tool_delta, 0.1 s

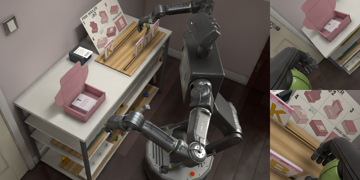R 103 1275 1684, 0 100 0, -87 0 49, 36, tips 15 21 125, 21 72 125, 4 72 125, -12 73 122, -28 76 109. L -37 1160 777, 0 100 0, 75 0 -66, 39, tips 15 -20 124, 21 -74 125, 4 -74 126, -12 -75 122, -27 -77 109. Base. Camera 2221, 3 75 66, 100 -4 0

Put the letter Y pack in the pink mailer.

R445499510500500500499t500500500i500500501m500500500r500501500l500500500 L500500500500500500501t500500500i500500499m500500500r500500500l500500500 B500500500
